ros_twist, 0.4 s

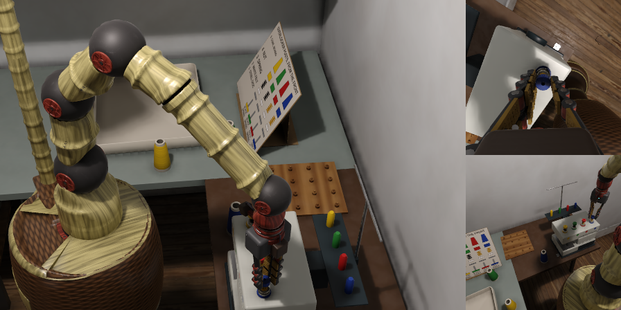R 317 -406 275, -1 1 -100, -98 -20 0, 24. Base. Camera -168 -1185 1521, 33 65 -69, 89 -46 0

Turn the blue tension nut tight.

twist: {linear: {x: -0.001, y: 0.001, z: 0.000}, angular: {x: -0.01, y: 0.03, z: -2.08}}
gripper: {position: 0.021}
cmd_vel: {linear: {x: 0.000, y: 0.000}, angular: {z: 0.000}}
